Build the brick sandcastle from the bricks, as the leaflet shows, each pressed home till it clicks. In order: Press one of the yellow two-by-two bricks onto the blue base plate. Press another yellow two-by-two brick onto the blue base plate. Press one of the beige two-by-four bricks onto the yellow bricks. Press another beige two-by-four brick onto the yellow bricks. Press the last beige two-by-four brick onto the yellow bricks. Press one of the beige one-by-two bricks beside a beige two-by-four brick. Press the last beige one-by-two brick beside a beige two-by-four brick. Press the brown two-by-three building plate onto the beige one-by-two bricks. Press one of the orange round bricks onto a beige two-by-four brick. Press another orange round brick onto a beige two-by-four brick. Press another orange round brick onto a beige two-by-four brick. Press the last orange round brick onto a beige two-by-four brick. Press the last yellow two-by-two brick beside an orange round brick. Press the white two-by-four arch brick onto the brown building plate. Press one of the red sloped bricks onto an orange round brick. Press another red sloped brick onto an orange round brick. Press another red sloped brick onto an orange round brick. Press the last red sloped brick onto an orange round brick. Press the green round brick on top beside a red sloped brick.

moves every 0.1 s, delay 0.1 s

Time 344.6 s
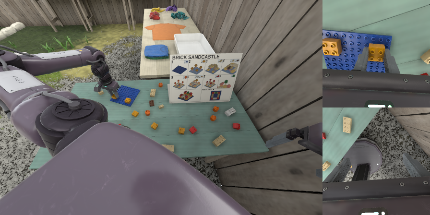C556 R593586263500600500578500437110e605505190 L418644369500600500405500531030e393545306 E539555

L500503498
L500504498
L500504498
L500505499
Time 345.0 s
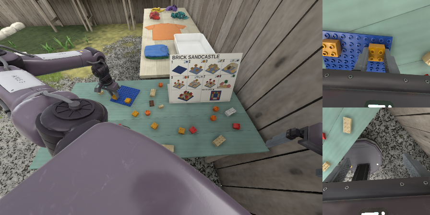C556 R593586263500600500578500437110e605505190 L418646369500600500405501531030e394545307 E539555

L500506499
L500508499
L500508499
L500504499
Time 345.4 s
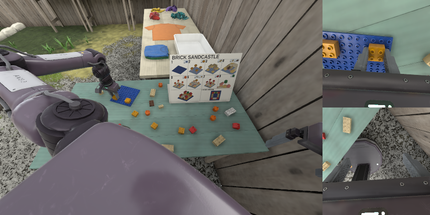C556 R593586263500600500578500437110e605505190 L418647370500600500405500531030e394545308 E539555

L500500499
hold
hold
L500500498
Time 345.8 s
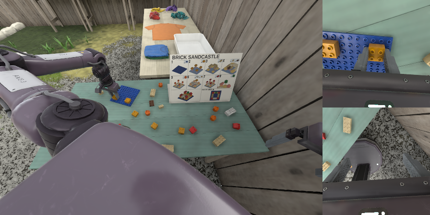C556 R593586263500600500578500437110e605505190 L418647369500600500405500531030e394545307 E539555

hold
L500500498500501500515
hold
hold
hold
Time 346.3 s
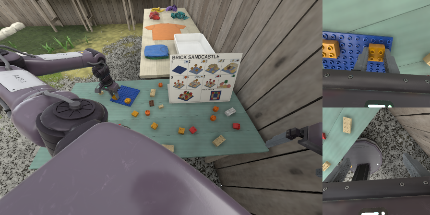C556 R593586263500600500578500437110e605505190 L418647369500600500405500532030e394545307 E539555

hold
hold
L500496499
L500486499e498502497
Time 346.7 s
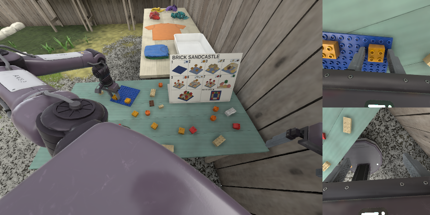C556 R593586263500600500578500437110e605505190 L418647369500600500405500532045e394545307 E539555

L502476497500501500500
L511479490500508500500
L523488481500517500500
L537493472500528500500
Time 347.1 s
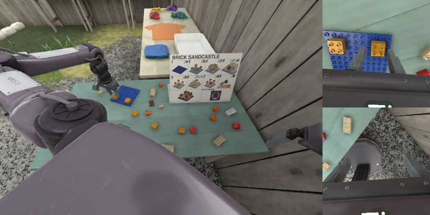C556 R593586263500600500578500437110e605505190 L420640367501600500407501537045e392545304 E539555

L547496463500536500500
L551498460500539500500
L552498459500540500500e503506508
L552499459500540500500
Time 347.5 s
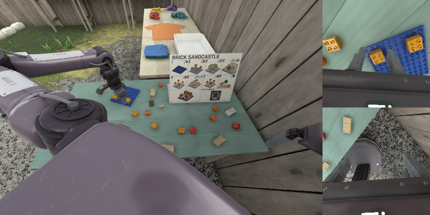C556 R593586263500600500578500437110e605505190 L439638353500600500437500577045e392543303 E539555

L552500460500539500500
L552502460499539500500
L552502460499540499500
L552503459500540499500
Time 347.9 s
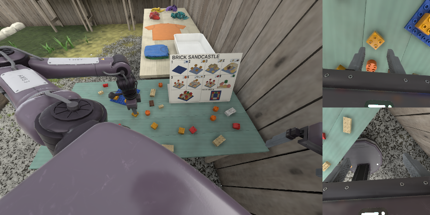C556 R593586263500600500578500437110e605505190 L463638336500600500493500600045e397548313 E539555

L550503461500538500500
L540505468500531500500
L529507477500522500500e535513525
L515505487500511500500
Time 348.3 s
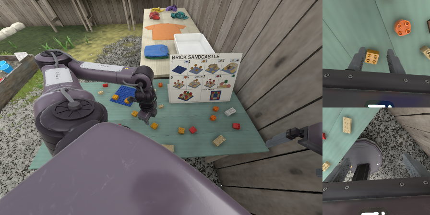C556 R593586263500600500578500437110e604505190 L483640320500600500547500588045e413558329 E539555

hold
hold
hold
hold
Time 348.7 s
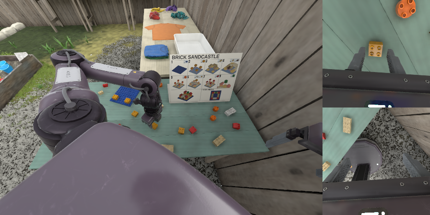C556 R593586263500600500578500437110e605505190 L487642317500600500556500583045e418559332 E539555

hold
hold
L500500500
hold
hold
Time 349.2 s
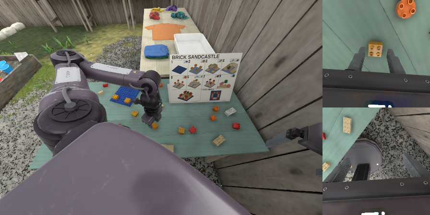C556 R593586263500600500578500437110e605505190 L487642317500600500556500583045e418559332 E539555

hold
L501502496500501500500
L503505494500502500500
L502513496e506500504
L500518498
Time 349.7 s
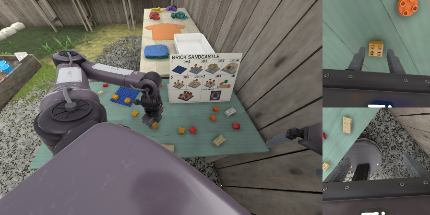C556 R593586263500600500578500437110e605505190 L488643316500600500557500582045e419560333 E539555

L500512499
L499504499
hold
hold
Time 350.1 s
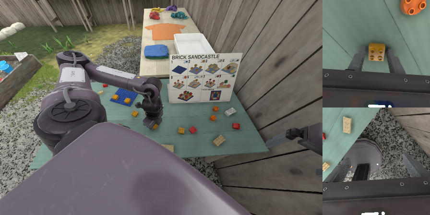C556 R593586263500600500578500437110e605505190 L488648316500600500557501582045e420561333 E539555

L500499499500500500460
L500499499500500500460
L500499499500500500460
L500500499501500500460
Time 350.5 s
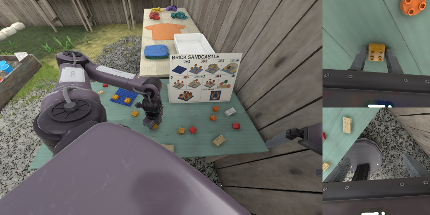C556 R593586263500600500578500437110e605505190 L488648316500600499557501582033e420561333 E539555

hold
hold
L499499499
L499495499
L499489501
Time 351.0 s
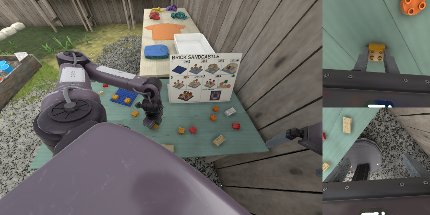C556 R593586263500600500578500437110e605505190 L488648316500600500557500582030e420561333 E539555

L494483511500499500500
L487480522499497500500
L478483536500495500500
L472488547500494500500
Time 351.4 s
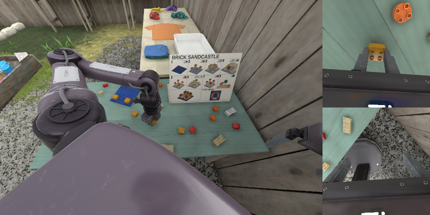C556 R593586263500600500578500437110e604505190 L485642321500600500555500583030e415557331 E539555

L470492552500494500500
L470494551500494500500
L471496551501494500500
L471498551501494500500
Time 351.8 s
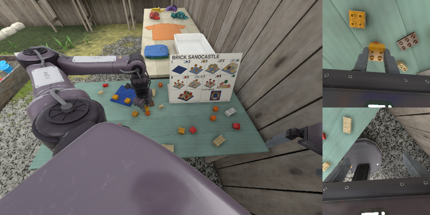C556 R593586263500600500578500437110e605505190 L473638343500600499547501588030e405553322 E539555

L471500551501494500500
L470502551501494500500
L470504551501494500500
L472507549501494501500
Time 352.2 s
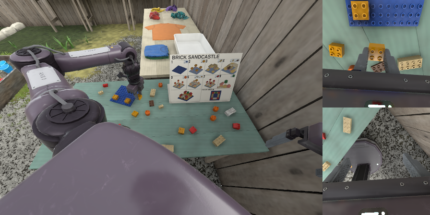C556 R593586263500600500578500437110e605505190 L459638366501600499539500592030e404552321 E539555

L478512539501495501500
L485515527501496500500
L492510513
hold
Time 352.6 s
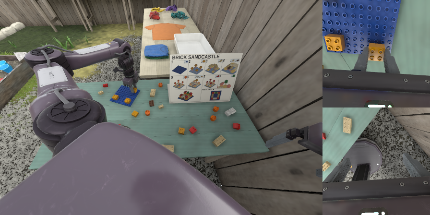C556 R593586263500600500578500437110e605505189 L449643383501600499532500595030e409555325 E539555

hold
hold
hold
hold
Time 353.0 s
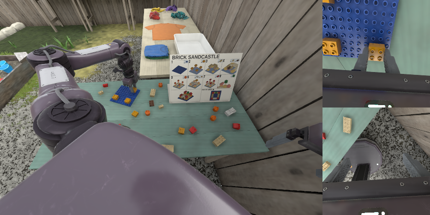C556 R593586263500600500578500437110e605505189 L449644384500600500532500595030e409555326 E539555

L501499499
hold
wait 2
L500501498
L500503498
